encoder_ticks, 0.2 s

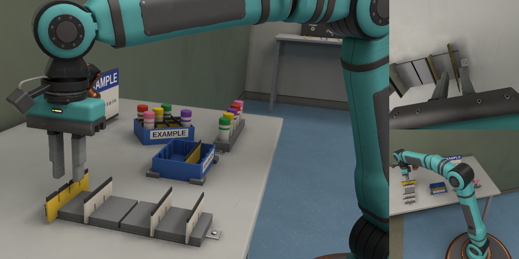R joints -27 15 85 0 79 128, 729 343 66, 0 0 -100, 98 -19 0, 24. Camera 492 958 342, 6 -95 -29, -100 -8 6
1739,2223,3019,2048,2949,3502,24

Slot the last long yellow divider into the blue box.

1740,2226,3036,2048,2929,3502,24
